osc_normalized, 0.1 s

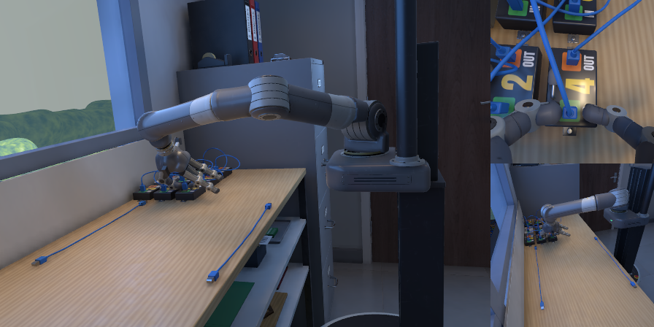R 656 99 41, -2 -53 -85, -100 -2 4, 23, tips 0 -24 158, 30 123 159, 0 22 160, -30 124 158. Base. Camera -11 1330 378, 33 -92 -19, -94 -32 -9

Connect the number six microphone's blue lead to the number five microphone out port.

[-0.003, 0.004, 0.000, 0.172, 0.005, -0.006, 0.69, 0.000, 0.000, 0.000, 0.000, 0.000, 0.000, 0.000, 0.000, 0.000, 0.000, 0.000, 0.000, 0.000, 0.000, 0.000]
